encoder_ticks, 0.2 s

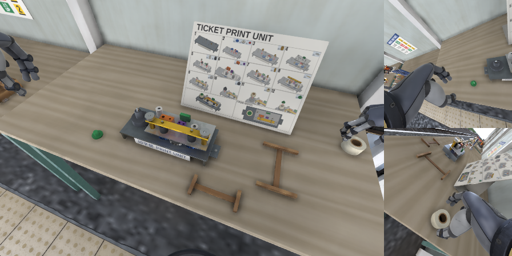R joints 84 77 -93 65 130 -81 -94, 478 -532 908, 0 1 -100, 25 97 1, 75, tips 15 2 125, 24 92 125, 6 92 125, -10 40 66, -21 39 59. L joints 115 80 -86 121 80 -89 50, 470 350 1132, 0 0 -100, -98 -18 0, 36, tips 15 -21 124, 24 -72 125, 6 -72 125, -10 -40 66, -21 -39 60. Torso joints 667. Base. Head 0 50. Camera 138 -12 1375, 64 1 -77, 0 -100 -1
3001,2927,989,2786,3530,1124,976,75,15,2,125,24,92,125,6,92,125,-10,40,66,-21,39,59,3360,2958,1071,3426,2960,1041,2617,36,15,-21,124,24,-72,125,6,-72,125,-10,-40,66,-21,-39,60,667,0,0,2048,2048,2617

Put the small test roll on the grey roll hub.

2993,2924,988,2776,3530,1127,966,75,15,2,124,24,92,125,6,92,125,-10,41,65,-21,39,59,3361,2958,1071,3426,2960,1041,2617,36,15,-21,124,24,-72,125,6,-72,125,-10,-40,65,-21,-39,60,667,0,0,2048,2048,2617
